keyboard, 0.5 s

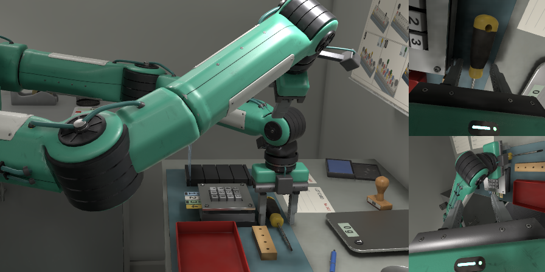R 137 242 981, -7 71 70, 6 71 -71, 55. L 169 534 1082, 0 100 2, 99 -1 13, 52. Base. Camera 559, 1 31 95, 100 -3 0

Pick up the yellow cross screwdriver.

L> d1 x52
